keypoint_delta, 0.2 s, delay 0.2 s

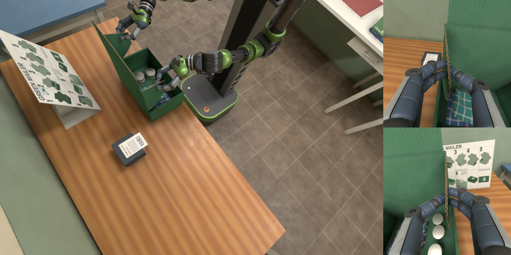R -236 657 641, -73 40 -55, -60 0 80, 0, tips 0 -8 143, 12 9 145, -12 8 145. L -57 657 403, -73 39 -55, -60 0 80, 0, tips 0 8 144, 12 -9 146, -12 -8 145. Base. Camera 934, 11 94 32, 99 -12 0

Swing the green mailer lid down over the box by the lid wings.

R519520514495483497495483497t500506498i500495498m500494498 L520520515492484500497484493t500494498i500508497m500505498 B500500500
